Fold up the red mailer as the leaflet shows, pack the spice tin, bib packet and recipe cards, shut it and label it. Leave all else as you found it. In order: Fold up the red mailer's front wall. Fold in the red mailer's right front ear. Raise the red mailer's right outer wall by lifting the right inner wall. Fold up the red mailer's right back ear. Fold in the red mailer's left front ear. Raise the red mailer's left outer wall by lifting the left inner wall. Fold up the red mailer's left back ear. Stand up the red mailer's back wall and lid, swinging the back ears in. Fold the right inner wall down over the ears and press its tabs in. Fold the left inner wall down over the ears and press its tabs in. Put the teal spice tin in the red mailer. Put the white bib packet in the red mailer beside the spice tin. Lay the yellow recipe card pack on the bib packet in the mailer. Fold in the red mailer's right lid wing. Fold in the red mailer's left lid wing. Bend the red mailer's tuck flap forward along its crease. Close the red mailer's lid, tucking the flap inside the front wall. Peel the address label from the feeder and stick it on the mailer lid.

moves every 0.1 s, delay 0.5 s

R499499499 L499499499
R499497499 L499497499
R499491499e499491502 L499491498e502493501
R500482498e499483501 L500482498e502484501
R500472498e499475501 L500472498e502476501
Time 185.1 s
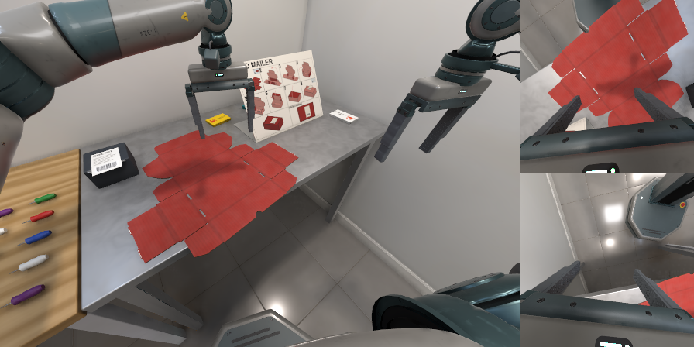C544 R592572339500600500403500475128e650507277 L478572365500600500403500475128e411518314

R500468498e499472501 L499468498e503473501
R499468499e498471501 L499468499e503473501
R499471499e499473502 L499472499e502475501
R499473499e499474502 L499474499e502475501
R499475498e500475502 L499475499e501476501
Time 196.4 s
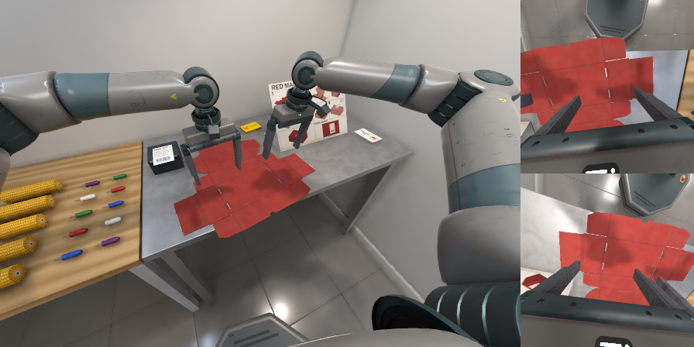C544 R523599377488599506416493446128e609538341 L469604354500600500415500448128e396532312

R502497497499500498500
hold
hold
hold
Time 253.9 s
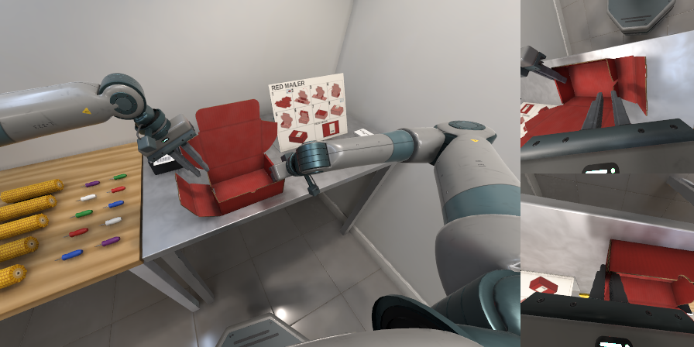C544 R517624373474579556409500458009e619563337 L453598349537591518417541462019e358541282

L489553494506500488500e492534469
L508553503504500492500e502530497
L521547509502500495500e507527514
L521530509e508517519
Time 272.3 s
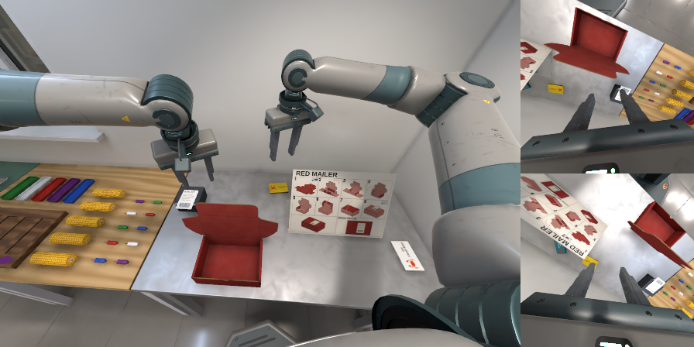C545 R521598370496599509409500458060e605540343 L457598341490597524409500458060e382526301

hold
hold
hold
hold
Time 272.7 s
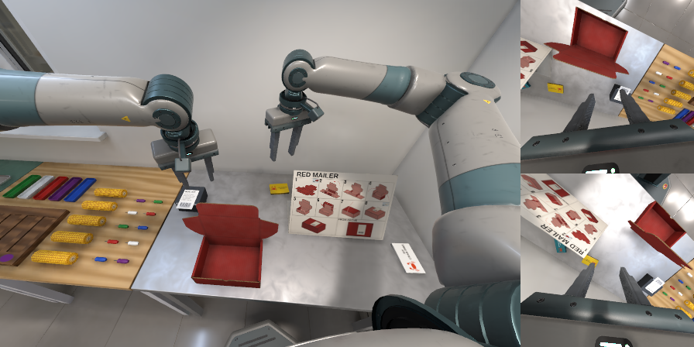C544 R521598371496599510409500458060e607541344 L458598341490597524409501458060e384526303

hold
hold
hold
hold
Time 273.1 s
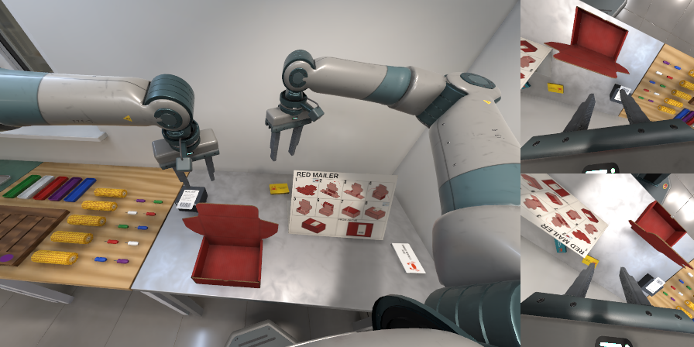C545 R521598371496599509409500458060e606541343 L458598341490597524409501458060e383526302

R516505512500499500503 L481490494
R532510524500498500506 L462480488
R544514533499498500500 L447472484
R547515535499498499500 L444470483
R547515536 L444470483e458494454
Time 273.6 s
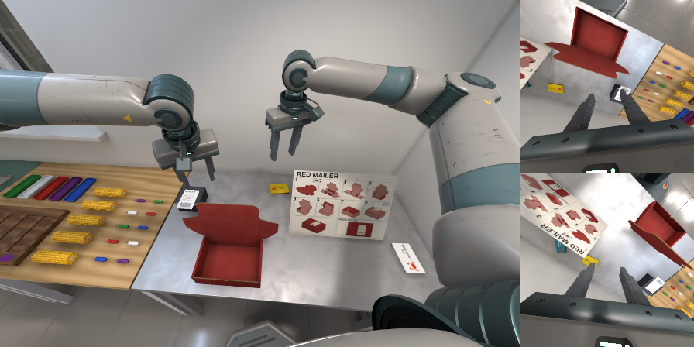C544 R521598371496599510409500458060e606541344 L458598341490597524409501458060e383526302

R548516537500498499505 L444470484e461494452
R547515538500498499500 L444471484e464497452
R548516537500498499500 L447473485e469499455
R548515537500498499500 L463480489
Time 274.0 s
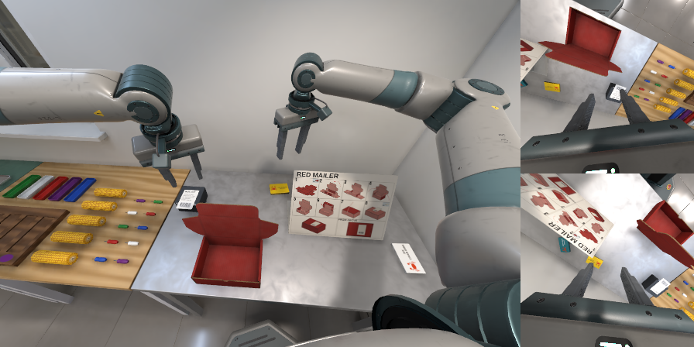C544 R532602379495600508410500456066e614545340 L445592338490597524409501458060e370524291

R548515537500498499505 L480489494
R548516537500498499500e502506498
R548517538500498500503e498507502 L500499499
R546521536500497499500e496508502
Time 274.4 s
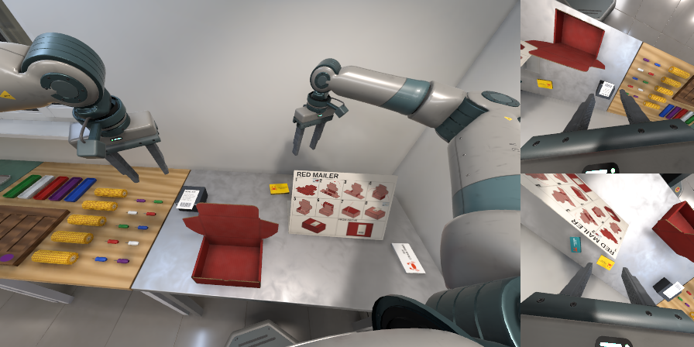C544 R548608392496600507411500454071e620549336 L426582333490597524409501458060e357522274

R543526533500497499503e492511506
R536537526e491516506
R528546521500498499503e488521507
R517554512500497499500e489525506
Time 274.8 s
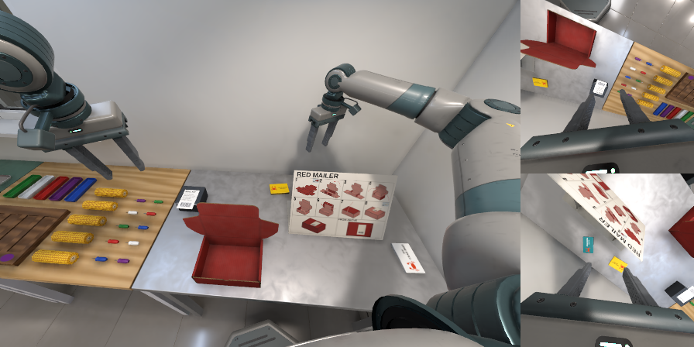C544 R565613406496600506412500452079e622551336 L419578331490597524409501458060e355522270

R508559506e489527505
R503562500500498499500e489528505
R500562498500498499505
R499562497500498499500
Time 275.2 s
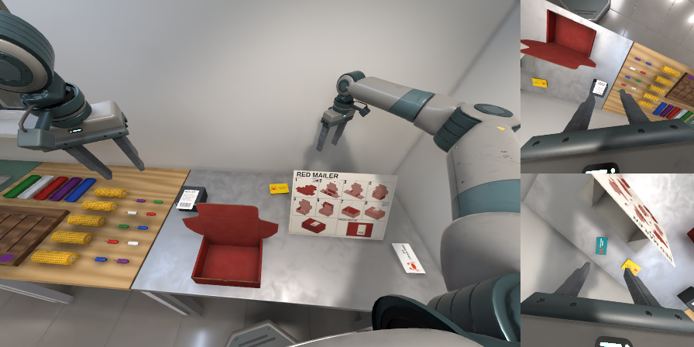C544 R580624417496600505414499449085e619556337 L419578331490597524409501458060e355522269

R499562497500497499500
R499562497
R499558497500498500500
R500541497
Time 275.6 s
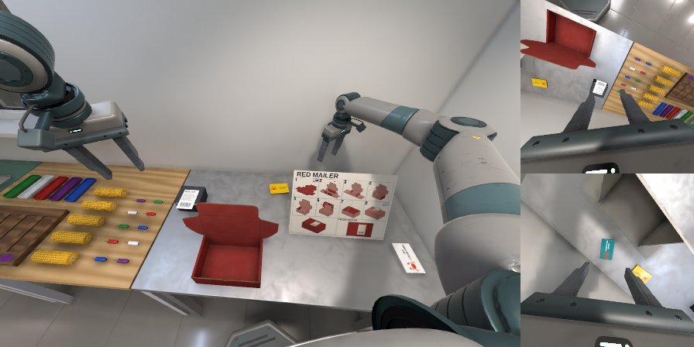C544 R583644419497600503415499447090e616565338 L419578331490597524409501458060e355522269

R500520498500499500503
hold
hold
R499498498
